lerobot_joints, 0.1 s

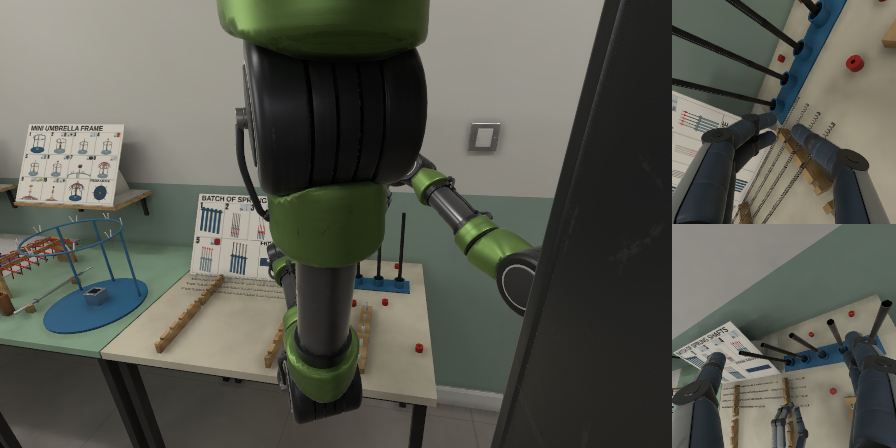R joints -37 41 71 33 -39 112, 718 284 1063, 68 33 -65, -1 -89 -46, 126, tips 0 -75 146, 12 74 147, -12 74 147. L joints 29 6 94 20 -87 -12, 612 408 825, 86 4 -51, -47 -36 -81, 15, tips 0 17 146, 12 -16 147, -12 -16 146. Torso joints 598. Base. Camera -180 155 1364, 89 21 -40, 22 -97 -2
{"right_j1.pos": -37.1, "right_j2.pos": 41.1, "right_j3.pos": 71.3, "right_j4.pos": 32.6, "right_j5.pos": -39.4, "right_j6.pos": 111.7, "right_grip.pos": 100, "right_thumb_x.pos": 0.0, "right_thumb_y.pos": -74.9, "right_thumb_z.pos": 145.6, "right_index_x.pos": 11.5, "right_index_y.pos": 73.7, "right_index_z.pos": 146.7, "right_middle_x.pos": -11.5, "right_middle_y.pos": 73.7, "right_middle_z.pos": 146.7, "left_j1.pos": 28.6, "left_j2.pos": 6.4, "left_j3.pos": 94.3, "left_j4.pos": 20.4, "left_j5.pos": -87.5, "left_j6.pos": -11.6, "left_grip.pos": 12, "left_thumb_x.pos": 0.0, "left_thumb_y.pos": 16.7, "left_thumb_z.pos": 145.5, "left_index_x.pos": 11.5, "left_index_y.pos": -16.0, "left_index_z.pos": 147.0, "left_middle_x.pos": -11.5, "left_middle_y.pos": -15.6, "left_middle_z.pos": 146.3, "t1.pos": 598.5, "forward.pos": 0.0, "left.pos": 0.0, "turn_left.pos": 0.0}

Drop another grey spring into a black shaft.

{"right_j1.pos": -37.1, "right_j2.pos": 41.1, "right_j3.pos": 71.2, "right_j4.pos": 32.7, "right_j5.pos": -39.4, "right_j6.pos": 111.6, "right_grip.pos": 100, "right_thumb_x.pos": 0.0, "right_thumb_y.pos": -74.8, "right_thumb_z.pos": 145.6, "right_index_x.pos": 11.5, "right_index_y.pos": 73.6, "right_index_z.pos": 146.8, "right_middle_x.pos": -11.5, "right_middle_y.pos": 73.6, "right_middle_z.pos": 146.8, "left_j1.pos": 24.5, "left_j2.pos": 8.7, "left_j3.pos": 90.4, "left_j4.pos": 5.3, "left_j5.pos": -94.6, "left_j6.pos": -17.9, "left_grip.pos": 12, "left_thumb_x.pos": 0.0, "left_thumb_y.pos": 16.0, "left_thumb_z.pos": 145.6, "left_index_x.pos": 11.5, "left_index_y.pos": -15.9, "left_index_z.pos": 147.0, "left_middle_x.pos": -11.5, "left_middle_y.pos": -15.3, "left_middle_z.pos": 146.4, "t1.pos": 598.5, "forward.pos": 0.0, "left.pos": -0.1, "turn_left.pos": 0.0}
